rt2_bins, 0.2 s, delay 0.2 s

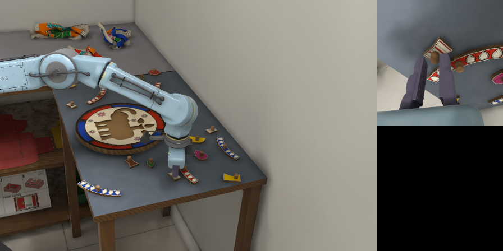R 696 -313 32, -1 0 -100, 37 93 0, 18. Base. Camera 292 -1278 831, 35 77 -53, 92 -38 6

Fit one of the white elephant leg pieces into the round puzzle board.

0 128 128 127 129 127 128 191 128 128 128
